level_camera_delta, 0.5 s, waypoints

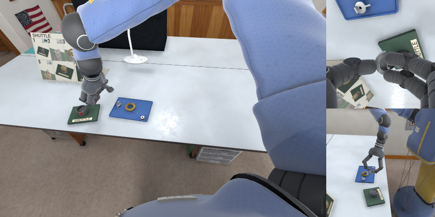R -328 470 482, -34 88 32, -42 16 -89, 10, tips 0 -17 159, 15 16 160, -15 16 160. Base. Camera 611, 0 77 64, 100 0 0

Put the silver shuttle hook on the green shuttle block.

R419514490455579490490t500507496i500495497m500495497 B500500500
